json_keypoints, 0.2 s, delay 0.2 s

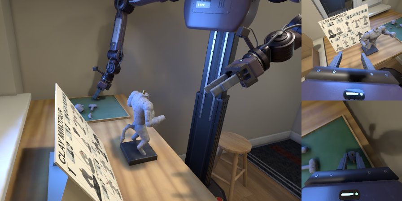R 270 -584 32, 30 -40 -86, -80 -61 1, 24. L 475 189 316, 57 -55 -61, -79 -57 -22, 59. Base. Camera 1006 368 474, -76 -55 -36, -61 79 8
{"right": {"points": [233.9, -536.0, 135.4, 287.7, -571.0, 31.6, 252.5, -597.8, 31.8]}, "left": {"points": [406.6, 254.5, 389.5, 443.1, 165.8, 307.1, 505.9, 211.3, 324.3]}, "base": [0.0, 0.0, 0.000]}

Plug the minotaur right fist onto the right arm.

{"right": {"points": [233.4, -536.8, 164.7, 277.6, -579.1, 60.9, 261.7, -591.2, 61.0]}, "left": {"points": [406.9, 254.0, 389.5, 443.4, 165.3, 307.2, 506.2, 210.8, 324.3]}, "base": [-0.1, -0.1, 0.000]}
